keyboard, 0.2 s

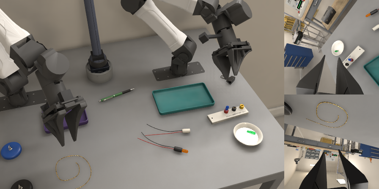R -199 665 476, 42 57 -71, 69 31 66, 34. L 271 611 683, 27 53 -80, -54 78 33, 33. Camera 776, 0 72 70, 100 0 0

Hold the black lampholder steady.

R> d54 f2 w10 i4 q5 j3 L> a9 f1 s21 i6 e11 l3
